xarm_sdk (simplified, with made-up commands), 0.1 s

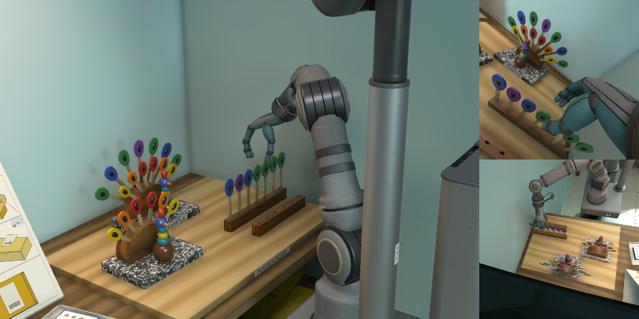R 448 -267 171, 0 18 -98, 100 -1 0, 38, tips 13 14 105, 17 64 106, 4 64 105. Base. Camera -407 950 717, 56 -75 -35, -81 -59 -2
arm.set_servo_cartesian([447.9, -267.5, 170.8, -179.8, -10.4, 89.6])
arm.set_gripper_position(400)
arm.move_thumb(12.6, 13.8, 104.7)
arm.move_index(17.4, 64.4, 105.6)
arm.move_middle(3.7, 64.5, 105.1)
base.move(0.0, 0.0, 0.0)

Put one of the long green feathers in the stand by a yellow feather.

arm.set_servo_cartesian([447.6, -264.6, 153.6, -179.8, -10.4, 89.6])
arm.set_gripper_position(297)
arm.move_thumb(12.6, 16.8, 104.7)
arm.move_index(17.4, 62.4, 105.7)
arm.move_middle(3.7, 63.5, 105.1)
base.move(0.0, -0.1, 0.0)
